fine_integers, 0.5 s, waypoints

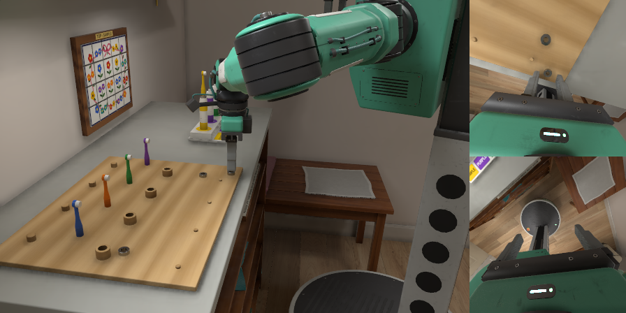R 302 -157 337, 0 0 -100, 0 -100 0, 110. L 332 383 44, 0 0 -100, 53 -85 0, 36. Base. Camera -154 1152 426, 49 -79 -38, -85 -53 2
30192,-15681,33652,31398,0,-28,11000,33156,38322,4363,-30171,-8652,-4,3557,0,0,0

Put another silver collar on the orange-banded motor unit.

30211,-15677,33648,31413,-2,-32,11000,33221,38325,2489,-30174,-8648,1,3557,-14,11,0
